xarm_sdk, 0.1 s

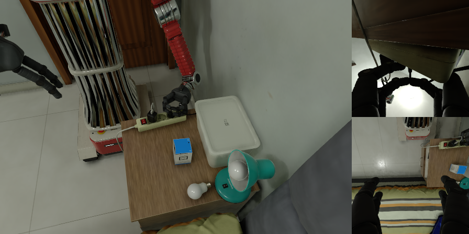R 535 -90 418, 0 0 -100, 0 100 0, 126, tips 18 -74 147, 18 74 147, -18 74 147, -18 -74 147. L 396 298 65, 78 -62 2, 62 78 1, 14, tips 18 14 131, 18 -17 130, -18 -8 133, -18 7 132. Camera 976 180 816, -58 14 -80, 23 97 1
right.set_servo_cartesian([535.0, -90.2, 418.0, 179.9, -0.2, -180.0])
right.set_gripper_position(850)
right.move_thumb(18.4, -73.8, 146.7)
right.move_index(18.4, 73.7, 146.7)
right.move_middle(-18.4, 73.7, 146.7)
right.move_ring(-18.4, -73.6, 146.7)
left.set_servo_cartesian([396.5, 297.9, 64.8, 24.0, 88.8, -14.5])
left.set_gripper_position(97)
left.move_thumb(17.9, 13.7, 130.8)
left.move_index(18.4, -16.7, 130.3)
left.move_middle(-18.4, -7.8, 133.1)
left.move_ring(-18.4, 6.6, 131.9)

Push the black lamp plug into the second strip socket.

right.set_servo_cartesian([536.5, -89.2, 417.8, 179.9, -0.3, -180.0])
left.set_servo_cartesian([394.4, 296.5, 62.7, 58.4, 89.5, 20.0])
left.set_gripper_position(0)
left.move_thumb(17.9, 13.8, 129.3)
left.move_index(18.4, -12.1, 127.8)
left.move_middle(-18.4, -4.8, 127.6)
left.move_ring(-18.4, 5.1, 127.9)
